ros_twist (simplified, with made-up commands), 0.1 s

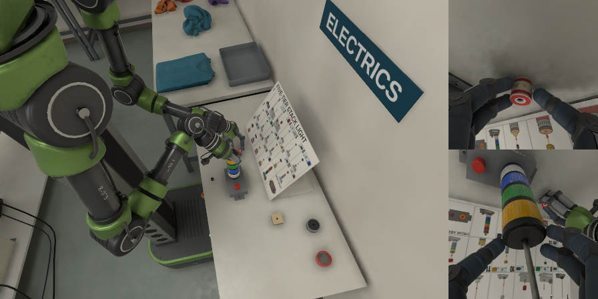R 353 -40 210, 37 30 -88, -46 88 10, 43, tips 0 -30 145, 12 34 147, -12 27 146. L 402 87 21, 26 -38 -89, 73 68 -8, 22, tips 0 20 145, 12 -19 146, -12 -18 147. Base. Camera 301 -519 947, 3 56 -83, 98 -18 -9

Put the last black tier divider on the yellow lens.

right_twist: {linear: {x: -0.007, y: -0.003, z: 0.043}, angular: {x: 0.00, y: 0.00, z: 0.04}}
right_gripper: {position: 0.052}
right_thumb: {thumb_x: 0.000, thumb_y: -0.026, thumb_z: 0.000}
right_index: {index_x: 0.000, index_y: 0.016, index_z: 0.001}
right_middle: {middle_x: 0.000, middle_y: 0.031, middle_z: 0.000}
left_twist: {linear: {x: 0.000, y: 0.000, z: 0.000}, angular: {x: 0.00, y: 0.00, z: 0.00}}
left_gripper: {position: 0.014}
left_thumb: {thumb_x: 0.000, thumb_y: -0.009, thumb_z: 0.000}
left_index: {index_x: 0.000, index_y: 0.009, index_z: 0.000}
left_middle: {middle_x: 0.000, middle_y: 0.011, middle_z: 0.000}
cmd_vel: {linear: {x: 0.000, y: 0.000}, angular: {z: 0.00}}
